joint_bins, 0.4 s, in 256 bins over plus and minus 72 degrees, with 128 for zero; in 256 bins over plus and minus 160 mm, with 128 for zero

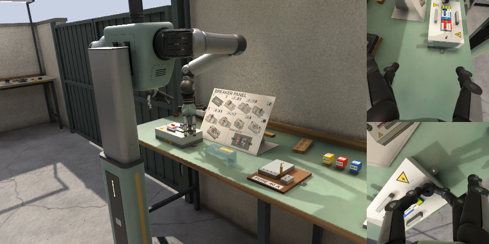R joints 88 8 -120 121 -65 -17 -25, 305 -26 89, -1 -1 -100, -71 -71 1, 21, tips 0 -21 145, 23 86 142, 0 18 146, -23 89 140. L joints 73 82 -100 102 -51 34 108, 399 337 154, -2 -69 -73, -100 5 -2, 123, tips 0 71 145, 23 -103 129, 0 -70 147, -23 -102 129. Torso joints 898. Base. Camera -753 -1122 603, 65 70 -29, 72 -69 -6

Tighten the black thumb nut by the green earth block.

122 131 134 127 121 125 203 13 128 128 128 128 126 129 128 128 128 128 125 130 128 128 128 128 128 128 128 249 128 128 128 128 128 128 128 128 128 128 128 128 128 128 128 128
